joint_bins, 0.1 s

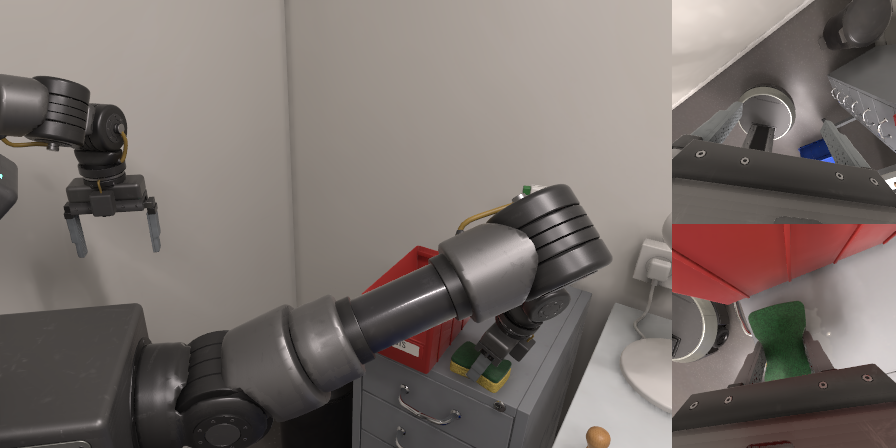R joints 7 117 -51 93 -27 36 60, 317 -692 760, 27 21 -94, 63 -77 0, 49. L joints 149 -14 -127 86 -35 60 -158, 452 -68 988, 0 0 -100, 0 -100 0, 110. Torso joints 515. Camera -371 -315 1417, 88 -14 -45, -15 -99 0

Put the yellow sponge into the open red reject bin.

127 127 126 122 129 133 125 110 128 128 128 128 128 128 128 255 128
